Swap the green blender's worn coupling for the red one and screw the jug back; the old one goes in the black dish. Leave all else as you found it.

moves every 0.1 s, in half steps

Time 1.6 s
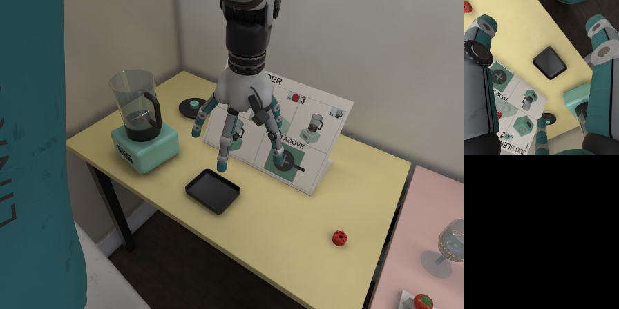C545 R506597361500600500425500567158t500410647i585472647m553573647r447573647l415472647e482475282

R499498496
B501503500
B504512500
R500498500 B509523500
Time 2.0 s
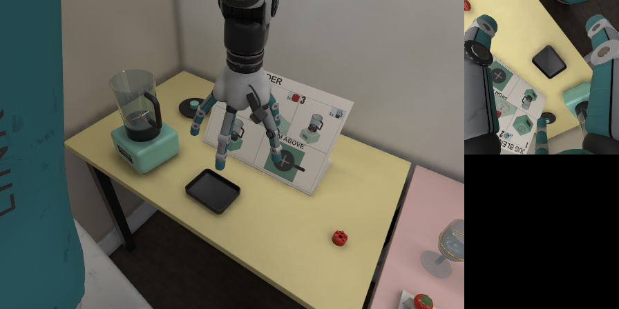C545 R505597363500600500425500567158t500410647i585472647m553573647r447573647l415472647e481475284

B514535500
B517544500
B519551500
B521556500
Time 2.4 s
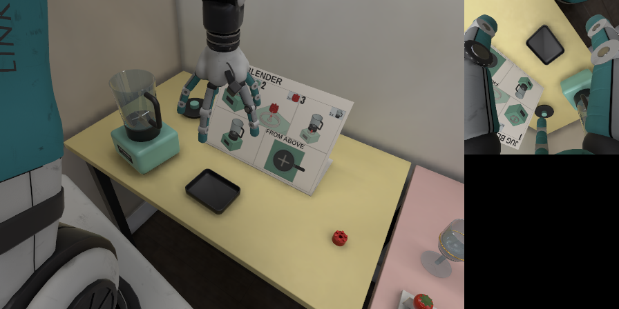C545 R495597383500600500425500567158t500410647i585472647m553573647r447573647l415472647e472475301

B522559499
B523559499
B522557500
B520553500
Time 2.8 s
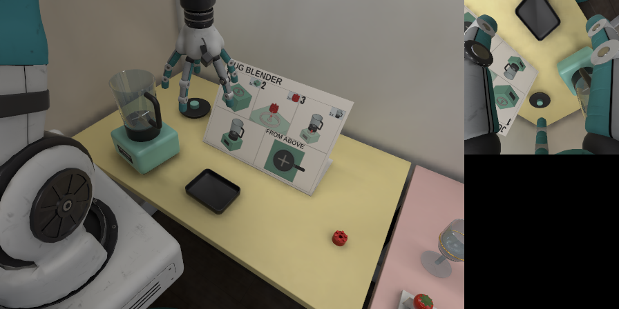C545 R482597408500600500425500567158t500410647i585472647m553573647r447573647l415472647e459475325

B517546500
B514537500
B510526500
B506515500
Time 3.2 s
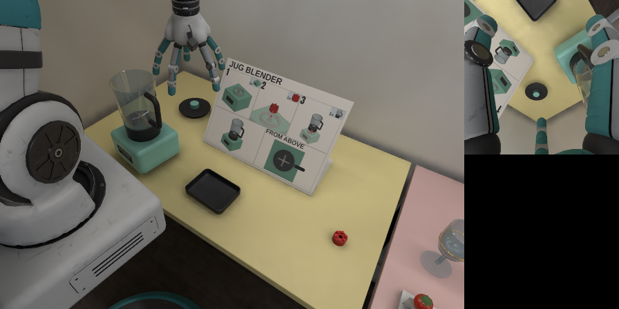C545 R475597421500600500426500567158t500410647i585472647m553573647r447573647l415472647e451475341

hold
hold
hold
hold
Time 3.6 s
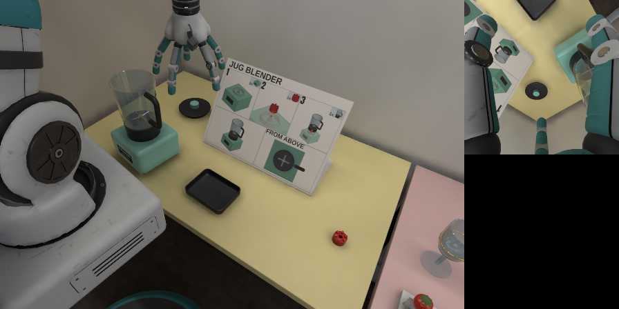C545 R475597421500600500426500567158t500410647i585472647m553573647r447573647l415472647e450475342

hold
hold
hold
hold
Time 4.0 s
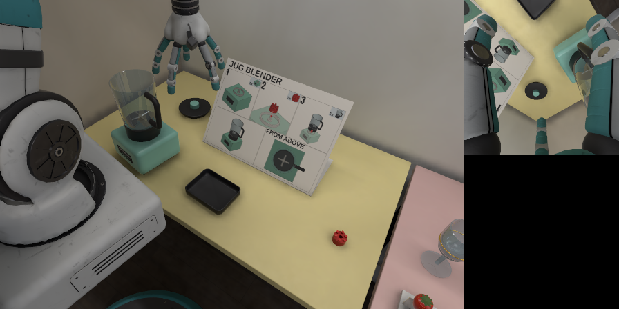C545 R475597422500600500426500567158t500410647i585472647m553573647r447573647l415472647e450475342

R480498502500524500500
R459498508500548500500
R443496511500560500500
R437496512502566500500
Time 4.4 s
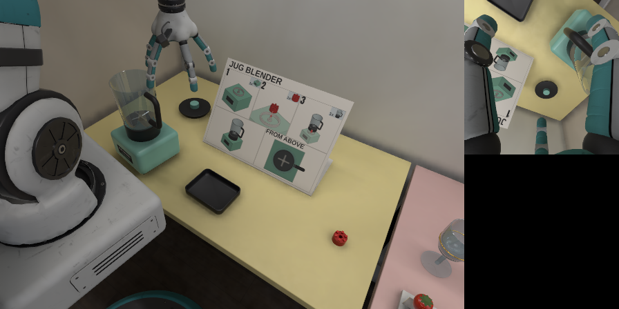C545 R465597424500600500454501589158t500410647i585472647m553573647r447573647l415472647e448475343

R433496513502574500500
R431496514500580500500
R432496516500582502500
R432496516500582502500
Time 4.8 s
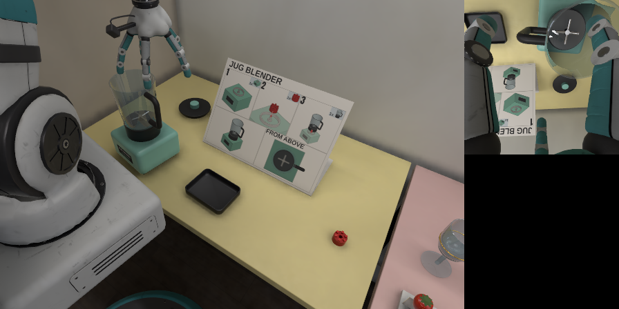C545 R450597428500600500513500599158t500410647i585472647m553573647r447573647l415472647e444475345

R433496513500582502500
R435496513502582500500
R443496511502576500500
R453496509500570502500
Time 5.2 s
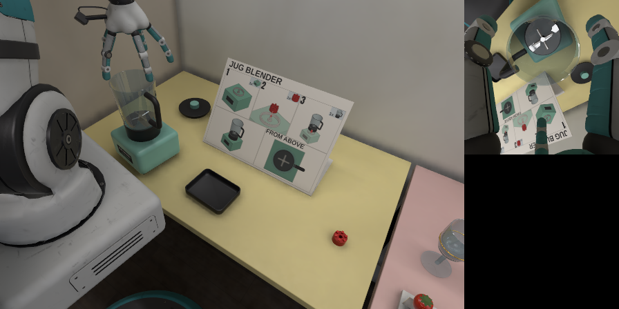C545 R437596432501600500566500575158t500410647i585472647m553573647r447573647l415472647e439476347

R463496507500564502500
R472498503500556500500
R484498499500534500500
R496498499502512502500
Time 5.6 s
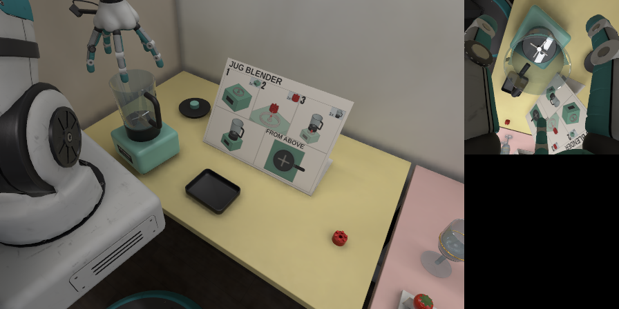C545 R431596433501600499587500549158t500410647i585472647m553573647r447573647l415472647e437477348

hold
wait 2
R499498496
hold
R499496494
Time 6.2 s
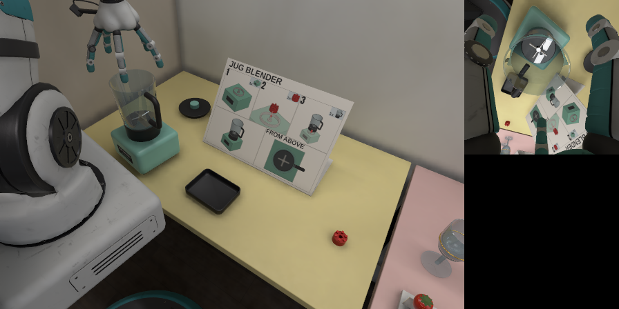C545 R432596433500600500587500549158t500410647i585472647m553573647r447573647l415472647e437477348

hold
hold
R501498496
hold
R503510493t500503500i497501500m498498500r502498500l503501500
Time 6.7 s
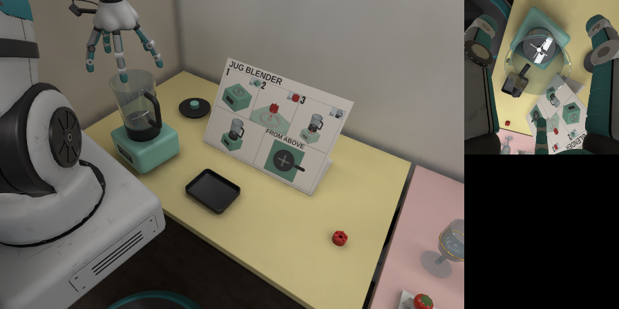C545 R432596432500600500587500549158t500410647i585472647m553573647r447573647l415472647e437476347

R509540486t500506500i494502500m496495500r504495500l506502500
R513568481t500509500i491503500m495493500r505493500l509503500
R508578488t500510500i491503500m494492500r506492500l509503500
R503574493t500509500i490503500m494491500r506491500l510503500
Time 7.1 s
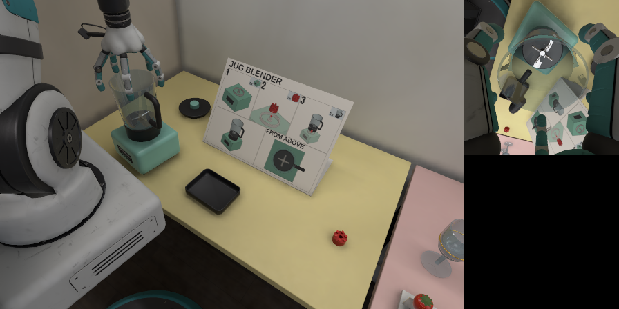C545 R433611430500600500587500549142t500421647i575476647m546564647r454564647l425476647e438479353

R500558498t500507500i490503500m494491500r506491500l510503500
R499538496t500505500i490503500m494491500r506491500l510503500
R501516496t500505500i490503500m494491500r506491500l510503500
R501502496500502500500t500506500i490504500m494491500r506491500l510504500
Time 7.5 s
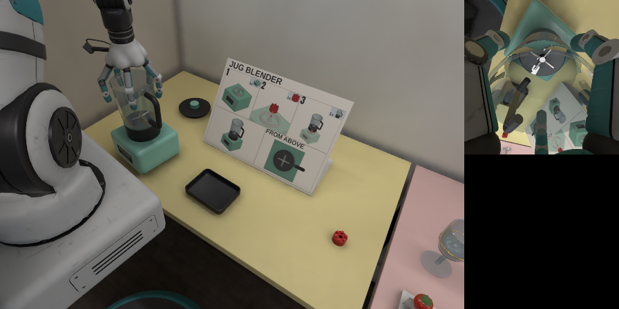C545 R433618430500600500587500548121t500429647i564479647m540554647r461553647l437479647e437483358

Rt500507500i490504500m493491500r507491500l510504500
R499498496500500500500t500508500i502500500m501502500r507491500l511504500
Rt500509500i502500500r500501500l499500500
Rt500509500
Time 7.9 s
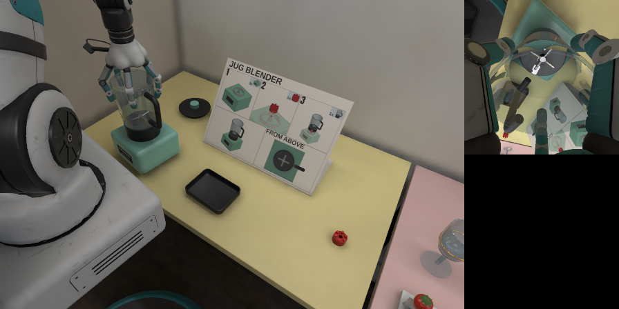C545 R433618430500600500588500548115t500436647i565479647m540555647r463552647l441481647e437483358

Rt500504500i486505500m491488500r506490499l510503499
Rt500514499i472509497m482476497r517475496l527508496
Rt500525496i460513492m474464491r526463489l540513490
Rt500526496i461514492
Rl538514490
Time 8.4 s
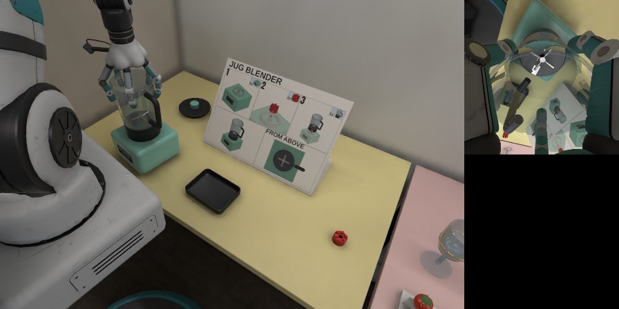C545 R433618430500600500588500548110t500438647i561479647m539552647r463551647l443481647e437483358

Ri462515492
Rm474467492
hold
R502496498
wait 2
R501494496500486500500
R503494493500470500500
R503494493500448500500i462514492r525466490l537516490
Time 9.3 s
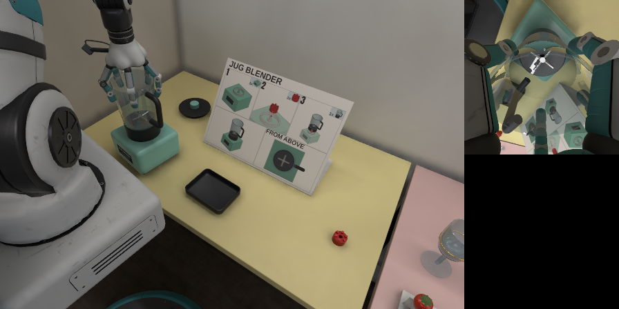C545 R433618430500600500583500556111t500438647i561480647m537553647r462550647l443480647e437483358

R505492493500426500500
R505492493500408500500
R505492495500396500500
R503492495500392500500
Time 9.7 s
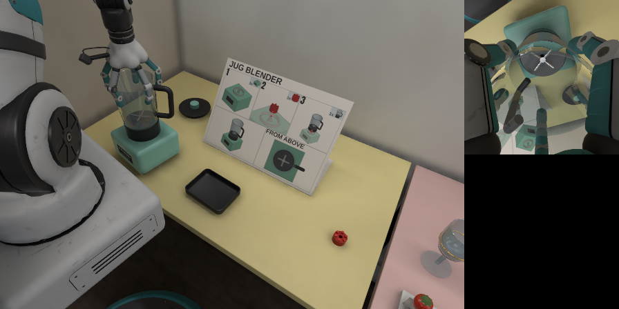C545 R434618430500600500533500595111t500438647i561480647m538553647r463551647l443481647e438482358

R504492497500392500500i462515492l537516490
R504492497500392500500
R504492497500392500500
R502492498500392500500i464517492m473467491
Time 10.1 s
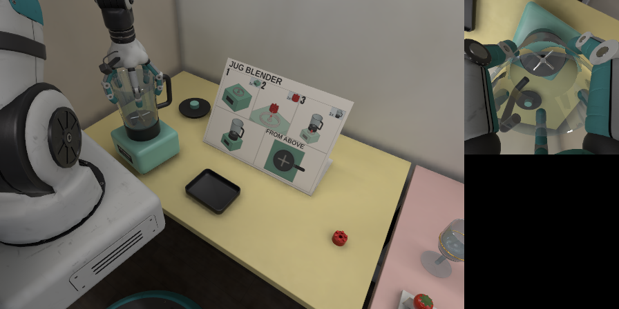C545 R434618430500600500454500589110t500439647i560480647m539553647r462550647l443482647e438482358

R500492498500394500500
R498492498500394500500t500522497i463515492r529468490l536518490
R498492498500392500500
R497490496500394500500i462512491m477464491r531469489l536520489
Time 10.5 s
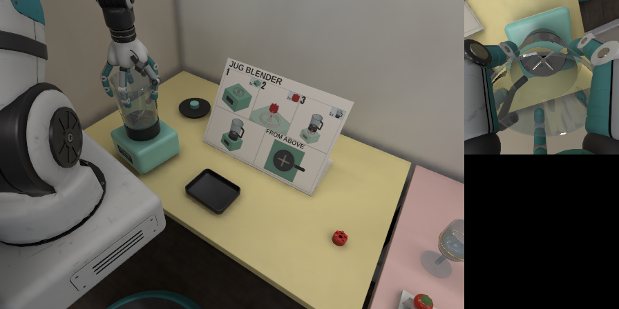C545 R434618431500600500404500529110t500440647i561482647m537555647r460548646l443480647e438483358

R497488495500398500500
R497488495500408500500i462512492m477463491r531470490
R496488493500418500500
R498488492500436500500m476464491r532469489l535520489
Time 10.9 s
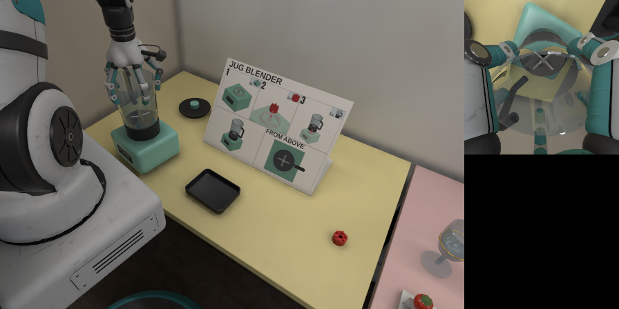C545 R434617431500600500408500461110t500440647i561481647m538554647r461549647l443481647e438483358

R498488492500454500500
R498488492500474500500
hold
R500488492
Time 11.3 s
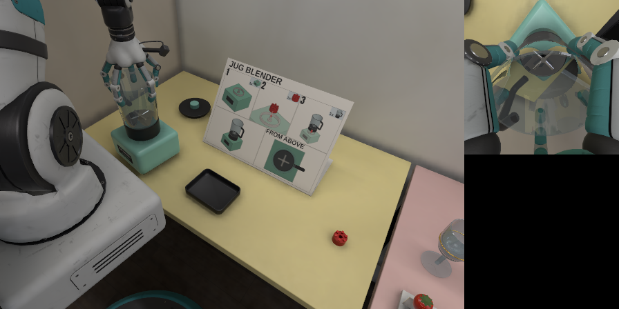C545 R433617431500600500419500442110t500440647i561480647m538554647r461549647l443481647e437483358

Rt500521497i462513492r532470489l535521490
R500484492
R500466492
R499446496t500523496i461513491r526468490l537513489
R487430517
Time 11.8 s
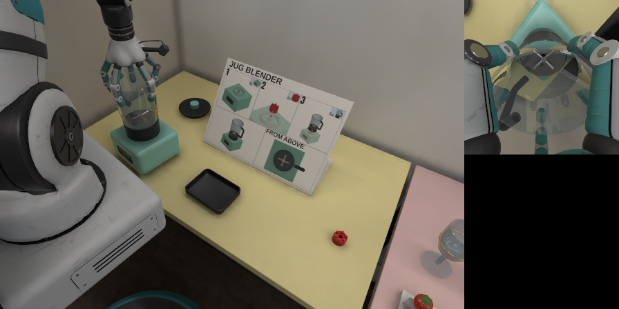C545 R433616430500600499419499442110t500440647i562479647m540553647r463550647l444482647e438482356

R474420546
R460434575
R451454591
R449474594
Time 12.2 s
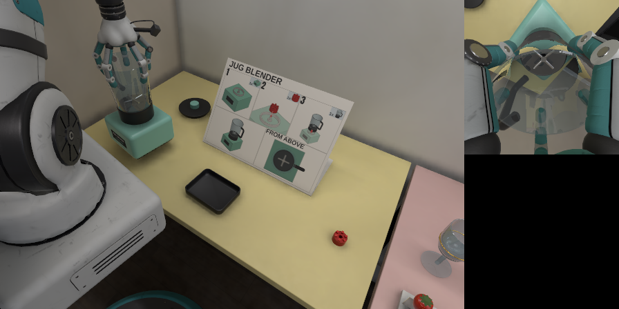C545 R426609444501600498419499442110t500439647i562479647m540553647r463549647l445481647e434485362

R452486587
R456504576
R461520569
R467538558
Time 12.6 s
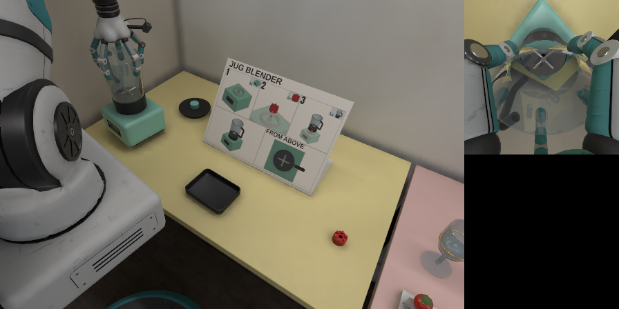C545 R416616462500600499419499442110t500439647i562479647m540553647r462549647l445481647e430498375

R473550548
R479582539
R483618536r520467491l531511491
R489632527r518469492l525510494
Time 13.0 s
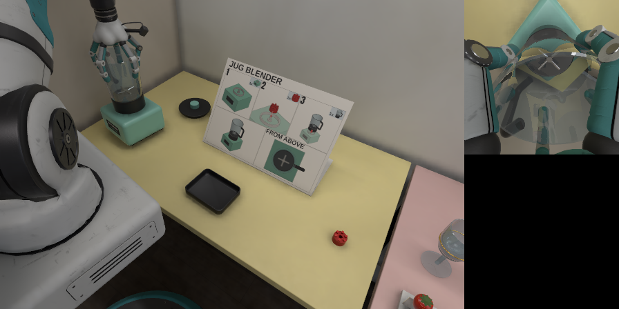C545 R412620467501600498419499442108t500444646i570479644m547556644r470547645l456483644e427509383

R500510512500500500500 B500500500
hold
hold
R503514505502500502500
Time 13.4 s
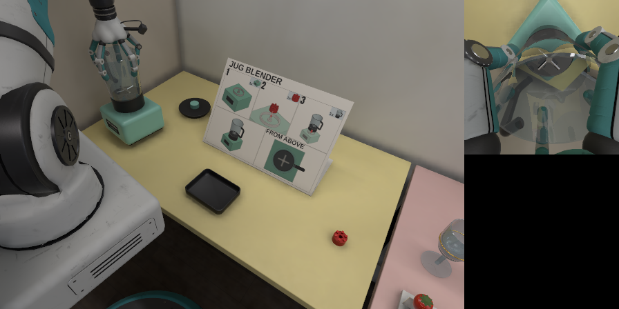C545 R412620468502600497419499442108t500444646i570479645m546557645r468547646l455483645e427508382

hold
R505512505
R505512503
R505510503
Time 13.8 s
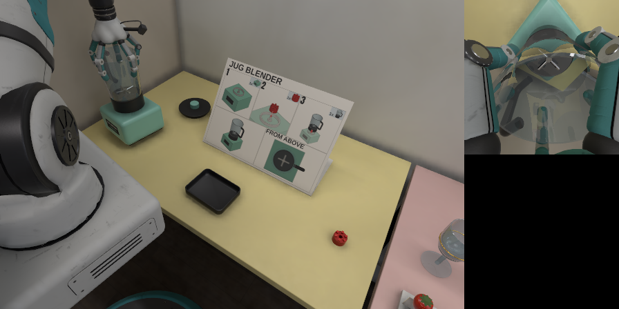C545 R412620467502600497418500442108t500444646i570479645m545557645r468546646l455482645e427508382

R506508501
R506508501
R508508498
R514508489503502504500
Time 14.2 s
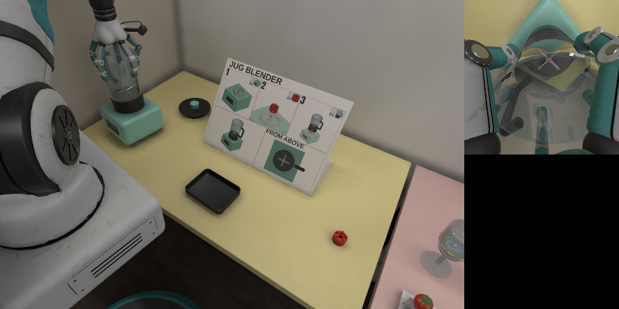C545 R412620467501600498418500442108t500444646i569479645m545557645r468546646l454482645e427507381

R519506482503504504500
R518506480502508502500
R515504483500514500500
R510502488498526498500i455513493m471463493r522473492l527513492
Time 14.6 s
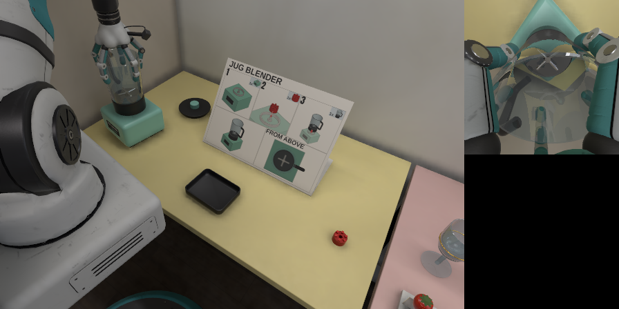C545 R415620464498600501414499449107t500443646i568480645m542557645r465545646l453480645e429502378

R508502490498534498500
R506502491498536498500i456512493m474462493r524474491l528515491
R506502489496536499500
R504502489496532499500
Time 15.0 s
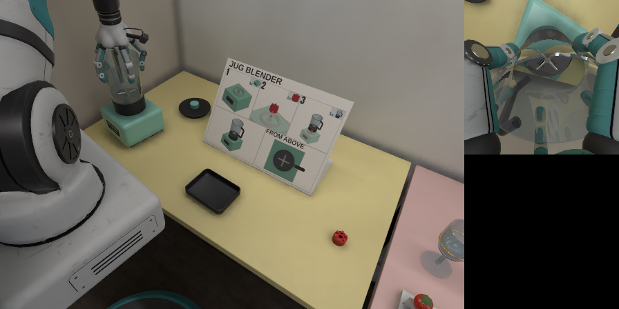C545 R415620464498600502404499471107t500442646i568480645m542556646r465545646l453480645e430502378

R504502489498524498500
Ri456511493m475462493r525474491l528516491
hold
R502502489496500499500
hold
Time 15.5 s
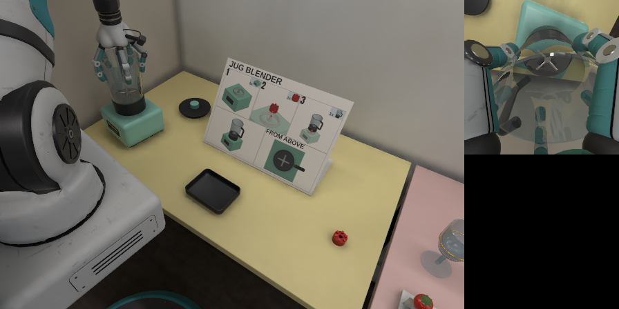C545 R416620464499600502402499482107t500442646i568479645m542556646r465545646l453480645e430502378

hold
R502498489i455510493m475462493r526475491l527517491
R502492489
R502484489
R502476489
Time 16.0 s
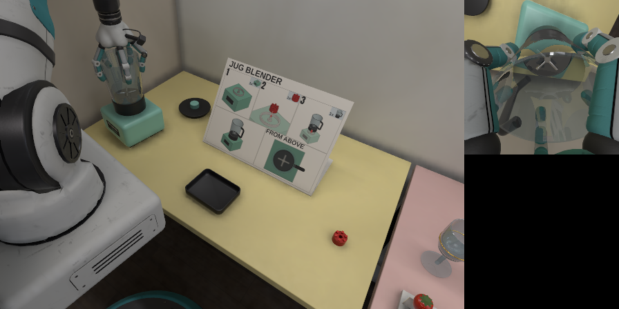C545 R416620464499600502402499482107t500442646i567479646m543556646r465545646l452481645e430501377

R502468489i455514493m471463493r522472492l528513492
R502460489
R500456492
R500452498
